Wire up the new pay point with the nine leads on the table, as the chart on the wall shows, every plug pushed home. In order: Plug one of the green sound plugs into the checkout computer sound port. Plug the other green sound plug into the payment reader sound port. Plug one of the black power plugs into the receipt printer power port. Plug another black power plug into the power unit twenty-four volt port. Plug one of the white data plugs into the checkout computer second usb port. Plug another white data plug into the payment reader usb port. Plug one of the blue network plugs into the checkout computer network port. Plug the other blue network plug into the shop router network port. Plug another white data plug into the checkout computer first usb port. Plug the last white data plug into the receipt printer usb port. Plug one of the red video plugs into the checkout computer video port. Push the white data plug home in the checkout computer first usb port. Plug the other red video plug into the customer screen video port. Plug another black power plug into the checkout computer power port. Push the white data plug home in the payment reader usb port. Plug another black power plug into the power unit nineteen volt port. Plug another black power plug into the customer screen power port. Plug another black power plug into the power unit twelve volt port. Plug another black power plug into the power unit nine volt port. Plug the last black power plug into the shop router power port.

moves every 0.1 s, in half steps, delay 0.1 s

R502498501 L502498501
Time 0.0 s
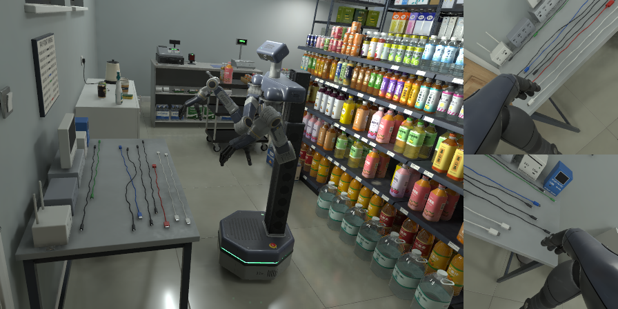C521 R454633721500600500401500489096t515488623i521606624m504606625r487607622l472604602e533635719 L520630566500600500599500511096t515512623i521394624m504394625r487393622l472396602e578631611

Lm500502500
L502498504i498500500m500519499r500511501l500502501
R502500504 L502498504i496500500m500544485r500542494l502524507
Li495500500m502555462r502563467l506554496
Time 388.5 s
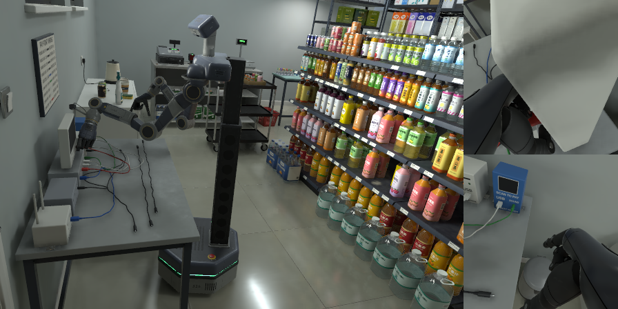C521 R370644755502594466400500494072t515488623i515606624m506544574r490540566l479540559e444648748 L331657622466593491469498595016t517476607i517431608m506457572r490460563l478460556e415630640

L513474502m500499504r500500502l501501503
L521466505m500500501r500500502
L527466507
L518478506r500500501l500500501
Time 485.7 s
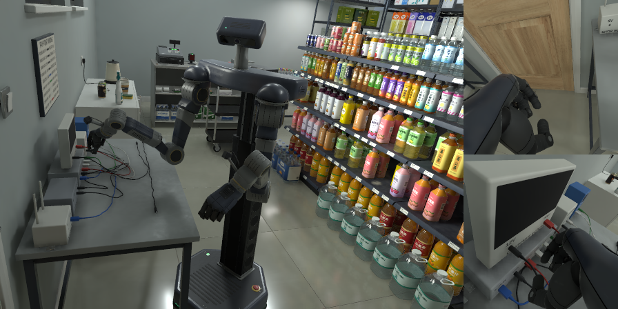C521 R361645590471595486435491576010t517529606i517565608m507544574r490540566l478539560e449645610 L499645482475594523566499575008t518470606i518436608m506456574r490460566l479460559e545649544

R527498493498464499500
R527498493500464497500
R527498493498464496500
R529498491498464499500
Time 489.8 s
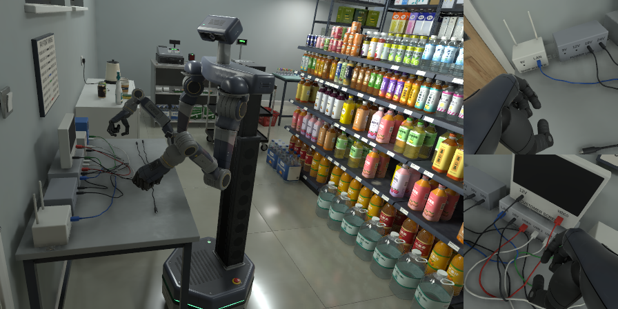C521 R373644654514594469409500458010t517529606i518565608m507544574r490540566l478539560e444648680 L429645532486594532591499542008t518470606i518436608m506456574r490460566l479460559e493649572

B492452419
Ll500501500 B493452420
B493453421
B493455422
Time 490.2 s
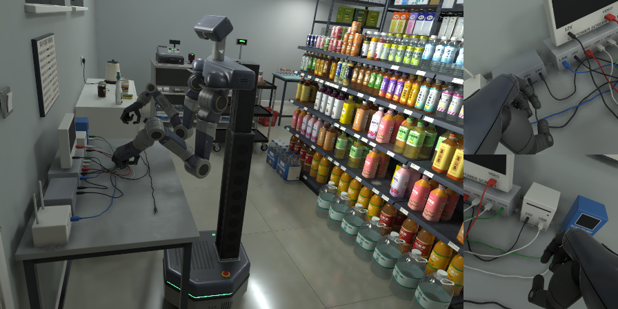C521 R376644706506594466402500482010t517529606i517565608m507544574r490540566l478539560e451648713 L401645574494594534598499519008t518470606i518436608m506456574r490460566l479461560e472649597

B494456425
B494458430
B495461436
B496465441
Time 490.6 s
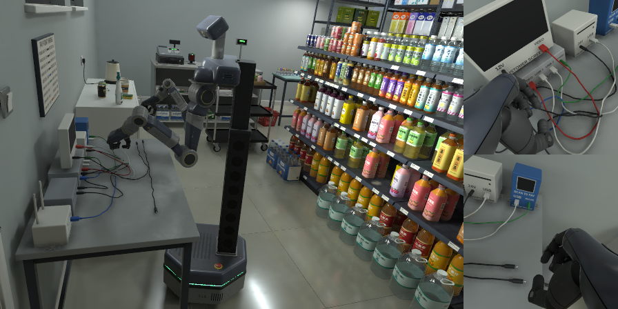C521 R389644751499594465400500504010t517529606i517565608m507544574r490540566l478539560e464648740 L384645617502594534600499496008t518470606i518436608m506456574r490460566l479461560e459649622

B496469447
B496474455
B497478463
B499483471
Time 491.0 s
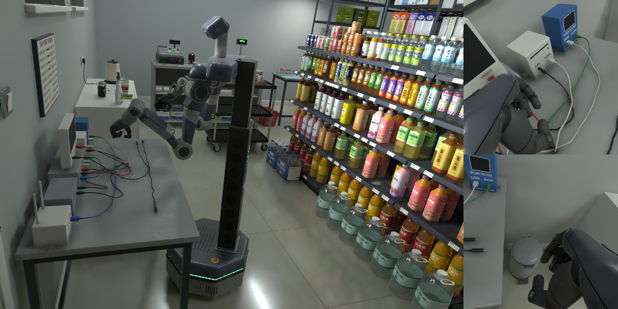C521 R404644780493594466402500519010t517529606i518565608m507544574r490540566l478539560e475648756 L378645648507594533598499481008t518470606i518436608m506456574r490460566l479461560e454649640

B499488480
B499494489
hold
hold
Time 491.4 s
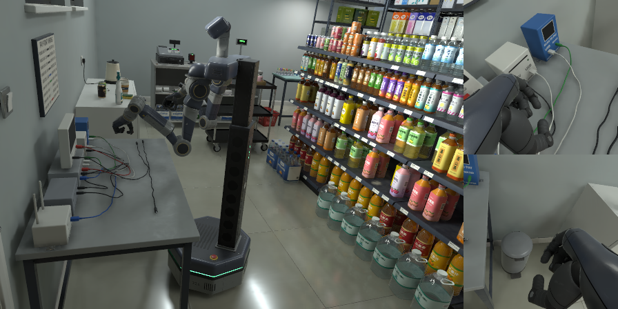C521 R410644789491594466403500525010t517529606i518565608m507544574r490540566l478539560e478648760 L377645659509594533597499476008t518470606i518436608m506456574r490460566l479461560e453649645

hold
hold
hold
L503502544500490500500t500502500i500498500
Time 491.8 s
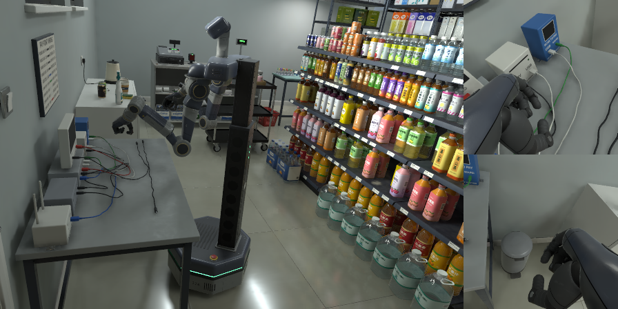C521 R410644788492594467403500524010t517529606i517565608m507544574r490540566l478539560e478648760 L377645658509594533597499476008t518470606i518436608m506456574r490460566l479461560e453649645

L502504583500480500500
L502504600502478501500i500499500
L502502600502478501500
L503502598500476503500
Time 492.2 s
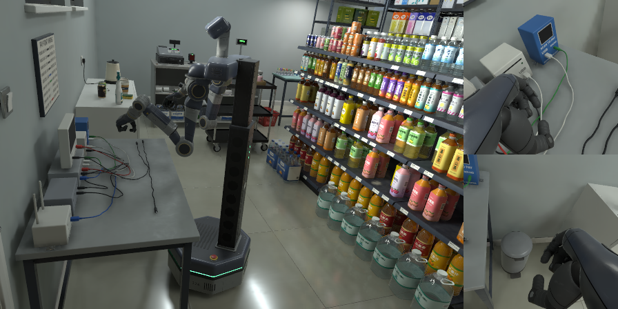C521 R410644788492594467403500524010t517529606i518565608m507544574r490540566l478539560e478648760 L377646675505594535599499489011t518472606i518434608m506456574r490460566l479461560e458650648

L501502597500476503500
L502508593502478501500
L501520587500478500500
L502542573500476500500
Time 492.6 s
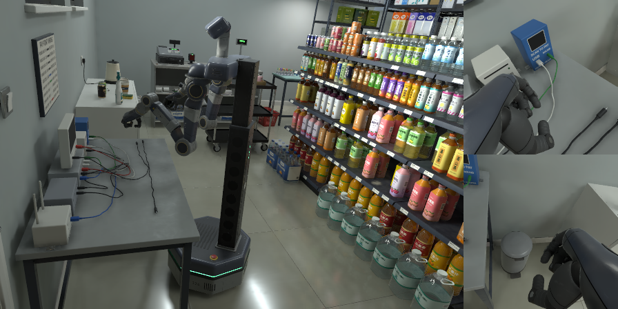C521 R410644788492594467403500524010t517529606i517565608m507544574r490540566l478539560e478648760 L377648696498594535600500506011t518472606i518434608m506456574r490460566l479461560e457649650

L501562560502476501500
L501576553502478501500
L503582551502478501500
L504584550502476501500
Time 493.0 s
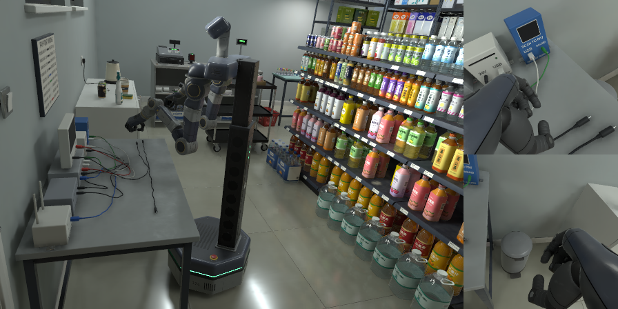C521 R410644788491594467403500524010t517529606i518565608m507544574r490540566l478539560e478648760 L377662710492594534597500524011t518472606i518434608m506456574r490460566l479461560e459650651

L502578546502478501500
L500546527502488501500
L501514508
hold
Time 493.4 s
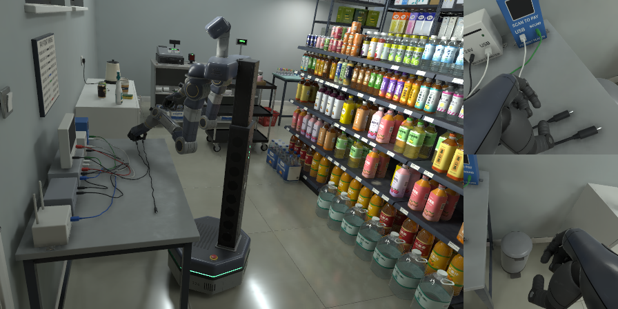C521 R410644788492594467403500524010t517529606i518565608m507544574r490540566l478539560e478648760 L376675718487593533594501535011t518472606i518434608m506456574r490460566l479461560e458650652

hold
hold
hold
hold
L501500496
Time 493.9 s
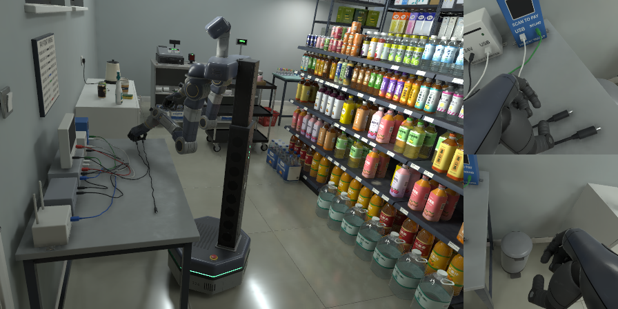C521 R410644788492594467403500524010t517529606i518565608m507544574r490540566l478539560e478648760 L377675718487593533594500535011t518472606i518434608m506456574r490460566l479461560e458650652

hold
L501498498
hold
hold
L496518516
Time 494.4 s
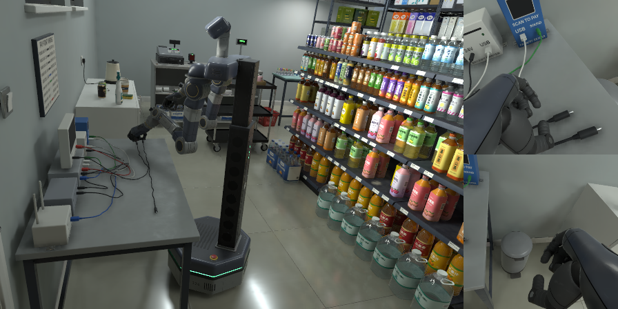C521 R410644788492594467403500524010t517529606i517565608m507544574r490540566l478539560e478648760 L377675718487593533594500535011t518472606i518434608m506456574r490460566l479461560e458650652

L489536532
L492540529
L497536515
L499528504
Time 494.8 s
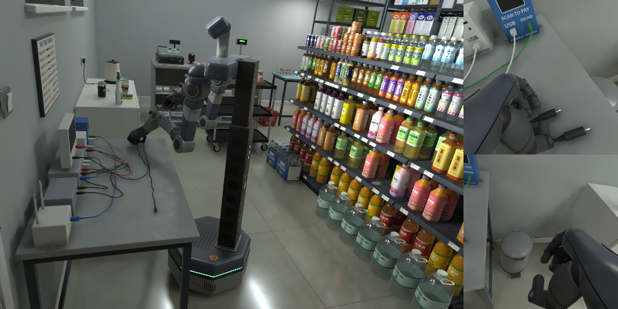C521 R410644788492594467403500524010t517529606i517565608m507544574r490540566l478539560e478648760 L375684723487593533594500535011t518472606i518434608m506456574r490460566l479461560e455649654

L503520500
L504516498501500498500
Lt499496501i500505500
Li500504501
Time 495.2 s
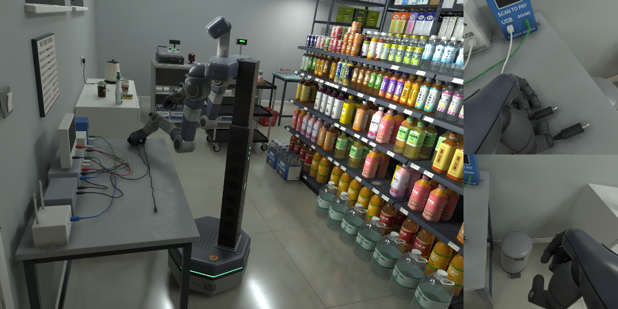C521 R411644788491594467403500524010t517529606i518565608m507544574r490540566l478539560e478648760 L374685723487593534594500535010t518471606i518435607m506456574r490460566l479461560e455649654

Li500504501
Li500504501
Lt499497501i500504501
Li500504500
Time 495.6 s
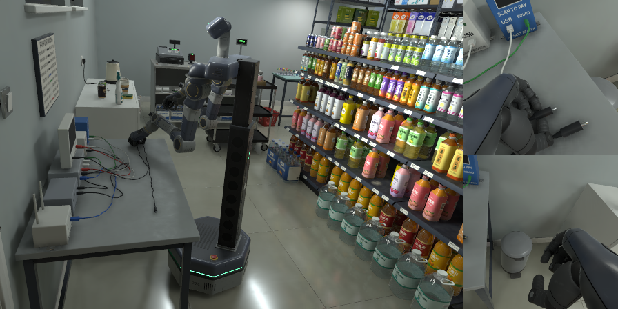C521 R410644788491594467403500524010t517529606i518565608m507544574r490540566l478539560e478648760 L374685724487593535594500535005t518468606i518440607m506456574r490460566l479461560e455649654

Lt499497500i500504500
Lt499497501i500504501
Lt499497501i500502501
Lt500494498i501506498m500500499r500500499l500499499
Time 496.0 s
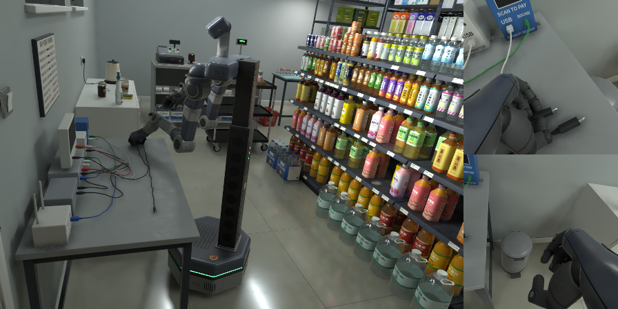C521 R410644788491594467403500524010t517529606i518565608m507544574r490540566l478539560e478648760 L374685724487593534594500535001t518466606i518443608m506456574r490460566l479461560e455649654

Lt501486493i503513493m500500497r500500497l501500498
Lt502481489i504518488l501500497
L505510496m500500497r500500497l501500497
L505502496i504517490m500500497r500500497
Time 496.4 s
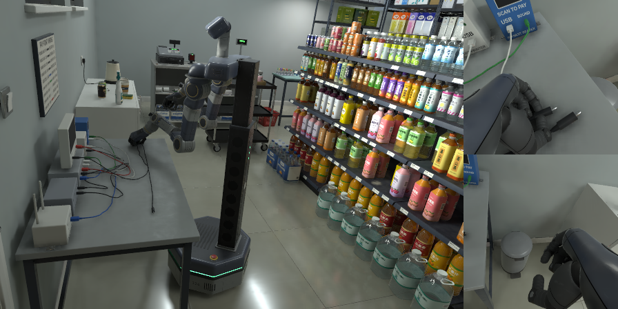C521 R410644788491594467403500524010t517529606i518565608m507544574r490540566l478539560e478648760 L374685724487593534594500535000t519464605i519444606m506456571r490460563l479461557e455649654

L505488496m500500497r500500497l500500498
L504470498m500500497r500500497l500500498
L501452498m500500497r500500497l500500498
L501442498t501487493i503513493m500500497l500499498
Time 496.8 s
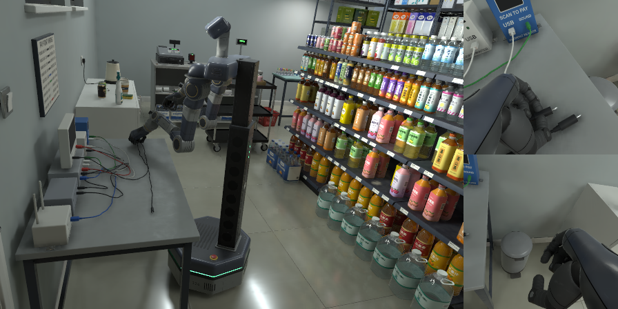C521 R410644788492594467403500524010t517529606i517565608m507544574r490540566l478539560e478648760 L374679723488593534594500535000t518464606i519444607m506456567r490460560l479461554e454649654

L502452497t500492496i502509496m500500497r500499497l500499498
L501476498m500500497l500499498
Li502509495m500499498
Lr499499499l500499499
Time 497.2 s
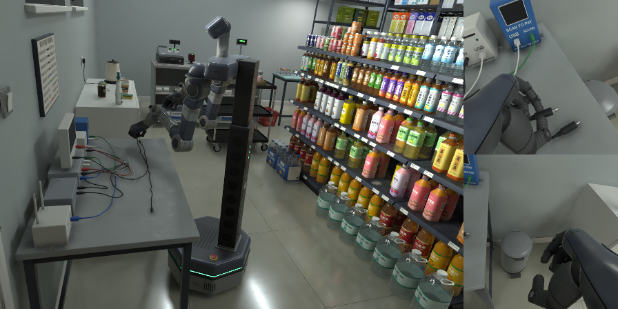C521 R410644788491594467403500524010t517529606i517565608m507544574r490540566l478539560e478648760 L374673723488593534594500535000t518465606i520444608m506456563r491460557l479460552e452649655

hold
hold
Lr500498500
L504494495
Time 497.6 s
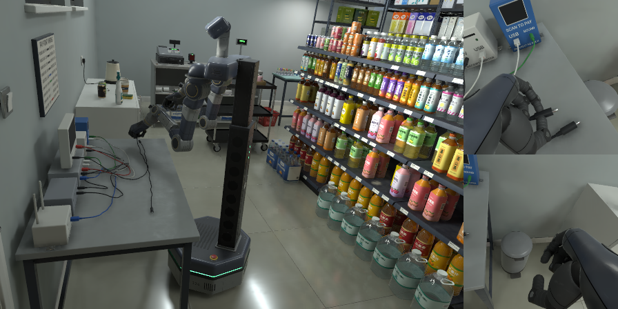C521 R410644788492594467403500524010t517529606i518565608m507544574r490540566l478539560e478648760 L374673723488593534594500535000t518465606i519444608m506455563r490459556l478459551e453648655

L505466476500492500500
L506432455501482498500
L505416445501478498500t501490495i501510494r500499499l500499500
L507414443501478498500t502488494i502512493
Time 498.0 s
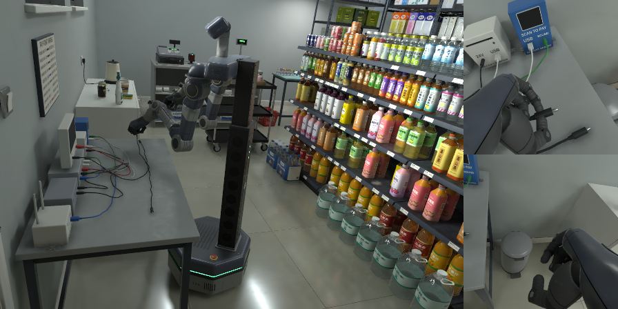C521 R410644788491594467403500524010t517529606i517565608m507544574r490540566l478539560e478648760 L375661715485593533589499545000t518465606i519444608m506455563r490457556l478459551e452648655

L507422439501478498500t502486492i503513491
L507434431501478498500t502484491i503515490
L507456419501478498500t503482489i504516489
L508478407502478497500t503481488i504518488
